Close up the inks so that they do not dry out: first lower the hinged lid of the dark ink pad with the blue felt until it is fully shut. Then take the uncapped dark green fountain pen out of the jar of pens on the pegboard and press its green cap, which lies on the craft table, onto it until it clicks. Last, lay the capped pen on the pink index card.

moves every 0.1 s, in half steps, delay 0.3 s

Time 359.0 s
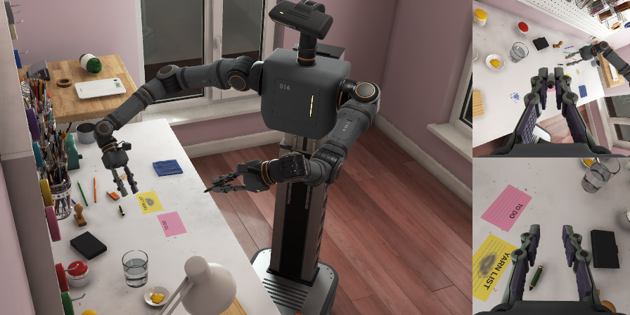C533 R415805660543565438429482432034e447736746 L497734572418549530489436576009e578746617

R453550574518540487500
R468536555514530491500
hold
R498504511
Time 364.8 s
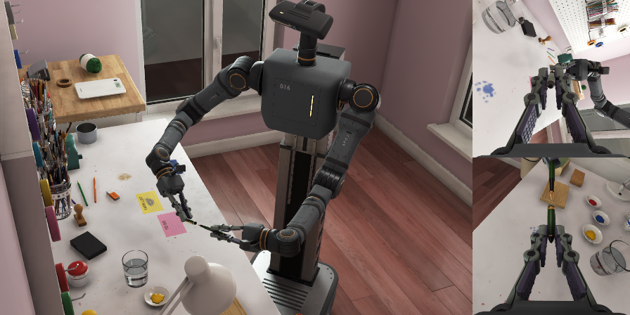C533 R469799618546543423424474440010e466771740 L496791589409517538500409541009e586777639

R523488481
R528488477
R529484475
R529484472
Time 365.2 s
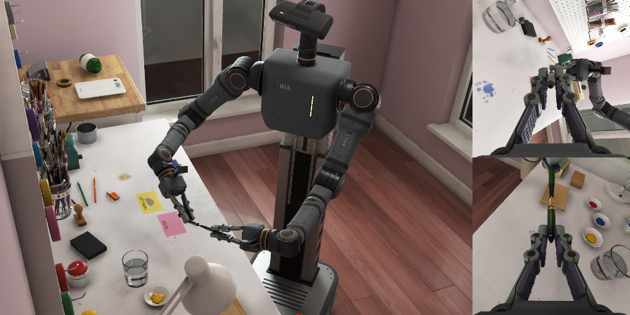C533 R473798615546543423424474440010e469775737 L496791589409517538500409541009e587777639

R526488475 L500498503
R523490478 L497500506
R519494482 L495500509
R517494485 L492500512
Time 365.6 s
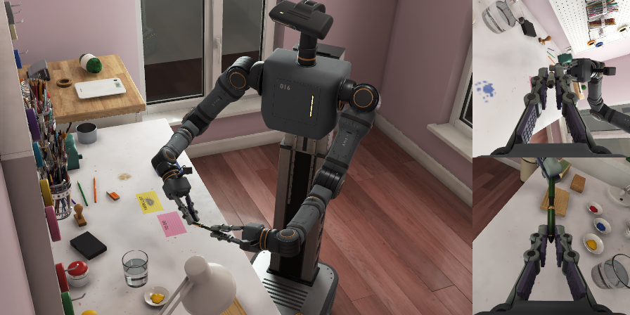C533 R477796610546543423424474440010e474779732 L496791589409517538500409541009e586777639

R517492488 L491500513
R515492490
R511492494 L493498510
R508492497 L499498507
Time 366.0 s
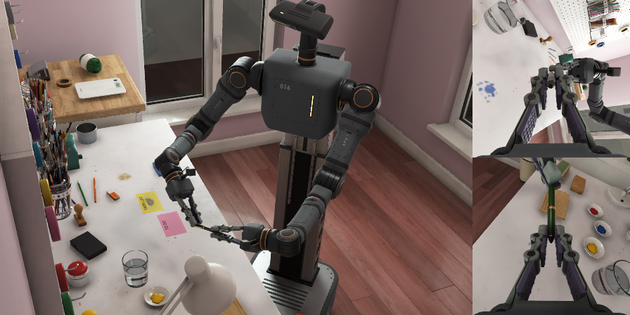C533 R478796609545545423424474440010e476781730 L496791589409518537499409542009e587777640

R507492498
L499498507
hold
hold
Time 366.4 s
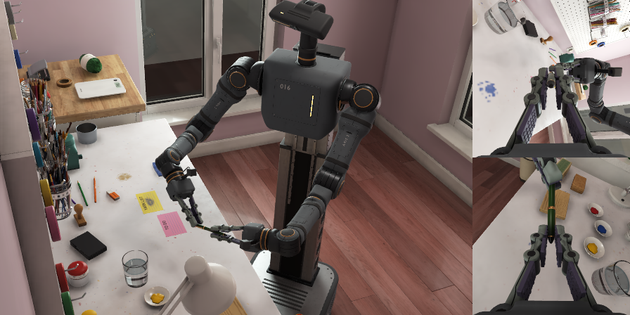C533 R478796608545545423424474440010e476781730 L496791589409518537499409541009e587777639

R502498504 L500498506
R497500509
R496500510 L502498504
R496500507
hold
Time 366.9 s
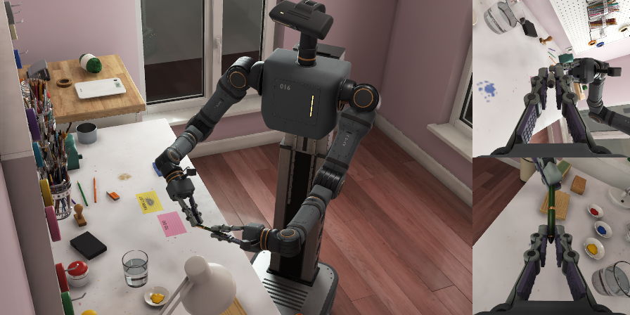C533 R478796609546544423424474440010e475781730 L496791589409517538500409541009e587777640

hold
hold
R503498500 L506496500501500501540
R504498498 L506496500501500501540
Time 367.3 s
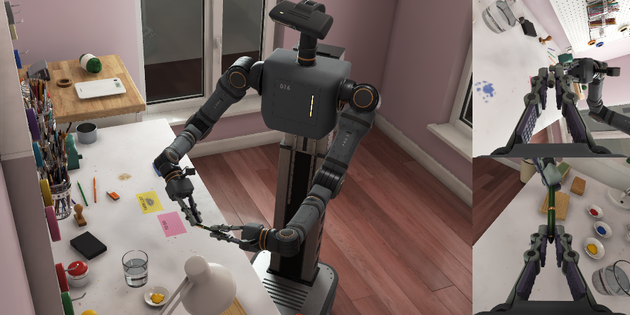C533 R478796609546543423424474440010e475780731 L496791589409517538500409541009e586777640

L506496500501500501540
R502498504 L508494497501500501540
R481506526 L528486477
R458518554 L549476453
R436526583507498501500 L569466433
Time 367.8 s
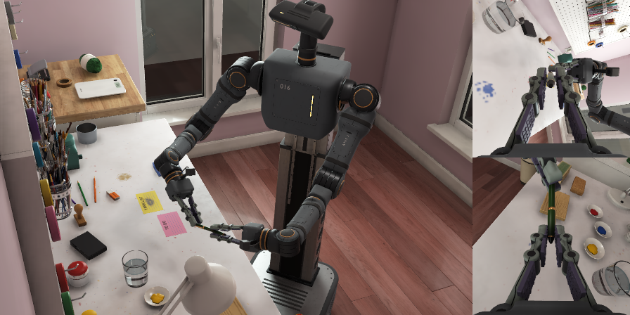C533 R478796609546543423424474440010e475781730 L496791589409516538500408540024e587777640

R427524601516494501500 L573464428
R424516613523492502500 L555472447
R426512617527490501500 L532484469
R430522615528488502500
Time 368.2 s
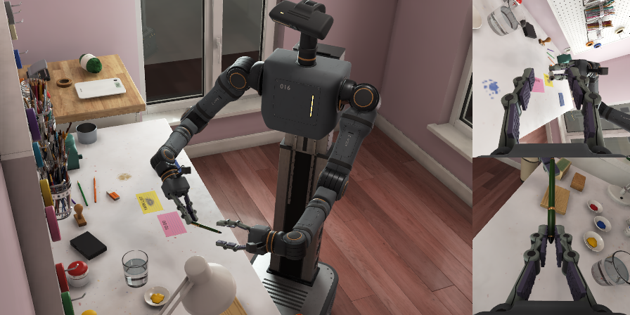C533 R471799617547545424424475439010e465769741 L503787582409516538500408540050e591775632

R430536613528488502500 L503496500
R433554610526490502500
R435562607526490502500
R438568607524490503500
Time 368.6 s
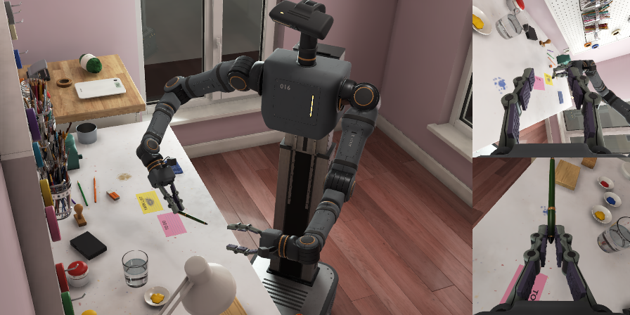C533 R459802636550555433428484432010e451743748 L508785576409516538500408540050e593773629

R438568607526490502500
R444572598523492502500
R454572583520492502500
R472574556 L504498501
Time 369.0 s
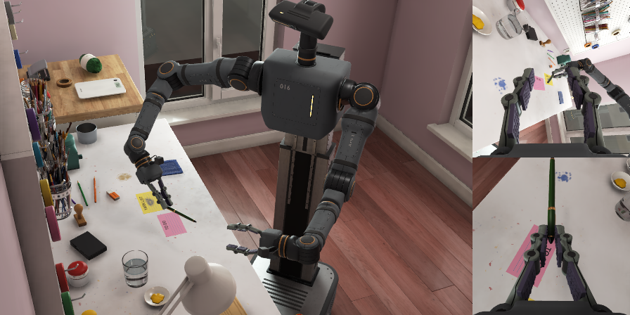C533 R446814654553565446433493426010e449737749 L508785576409516538500408540050e593773629

R488572530
R500560511
R506544503503500500500
R506524500
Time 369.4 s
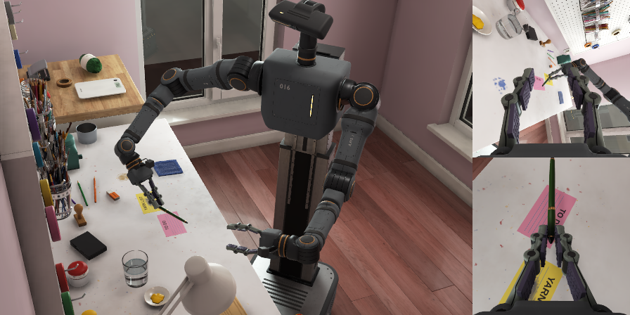C533 R440825665554570453435499424010e454750749 L508785576409516538500408540050e593773629

R504510501
hold
hold
R503498503500500500535
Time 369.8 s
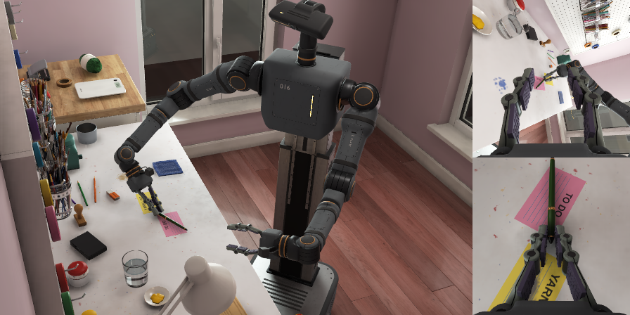C533 R440832665554570454435500424010e458757747 L509785576409516538500408540050e593773629

hold
hold
hold
hold
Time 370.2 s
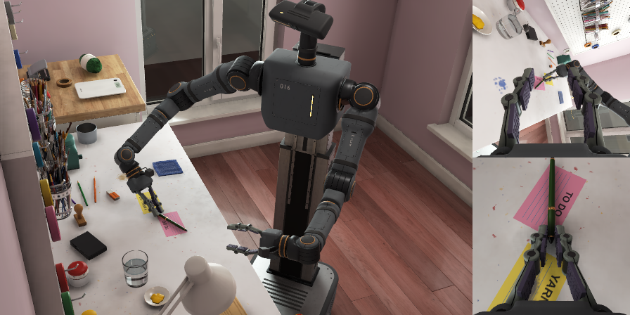C533 R440832665554570454435500424015e458757747 L509785576409516538500408540050e593773629

hold
R504496501
R504494501
R504488501
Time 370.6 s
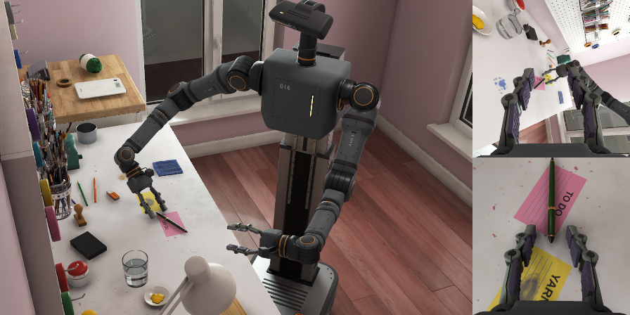C533 R440832665554570454435500424045e458757747 L508785576409516538500408540050e593773629

R501468501
R501446501
R499428499
R500422492
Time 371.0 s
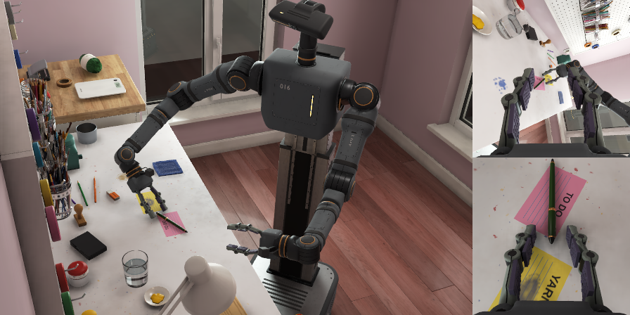C533 R440831665554570454435500424045e457756747 L508785576409516538500408540050e593773629

R489418468
R481420447
R481438450
L501498501
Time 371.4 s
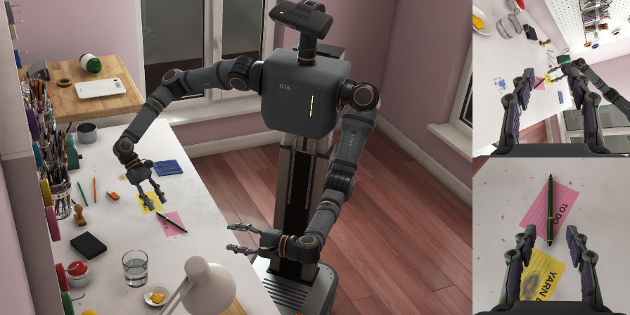C533 R439820664554571454435500424045e451742749 L508785576409516538500408540050e593773629

hold
hold
hold
hold
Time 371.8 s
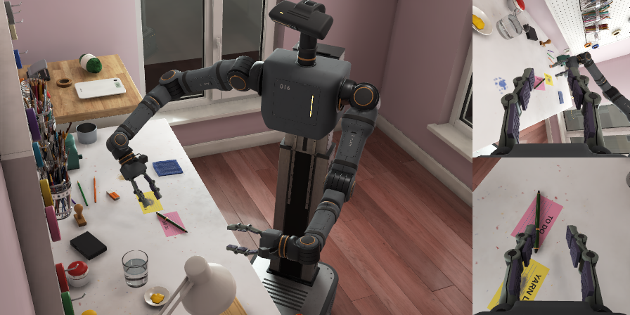C533 R436812657554570454435501424045e450745746 L508785576409516538500408540050e593773629

hold
hold
hold
hold
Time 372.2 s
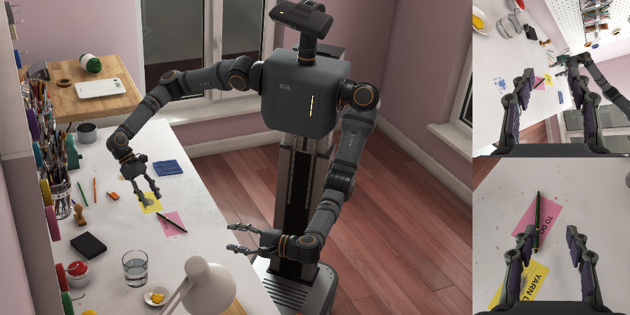C533 R436812657554570454435500424045e450745746 L508785576409516538500408540050e593773629

hold
hold
hold
hold
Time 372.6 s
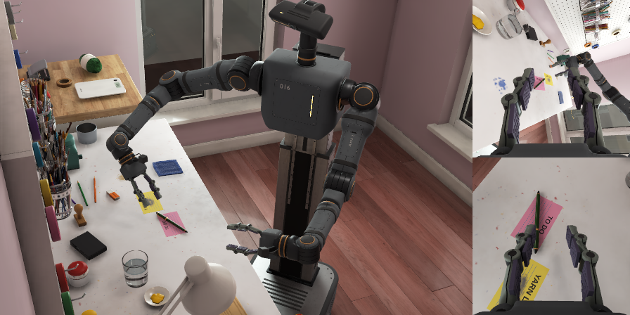C533 R436812657554570454435500424045e450745746 L508785576409516538500408540050e593773629

hold
hold
hold
hold
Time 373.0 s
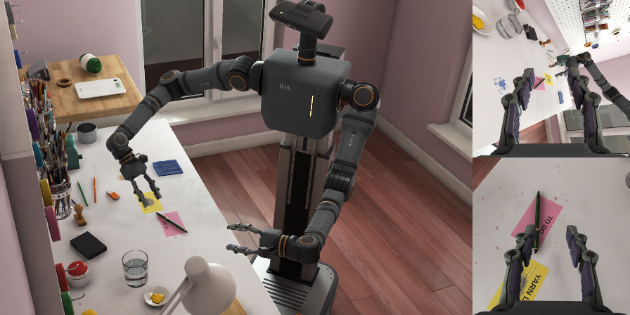C533 R436812657554570454435500424045e450745746 L508785576409516538500408540050e593773629

done
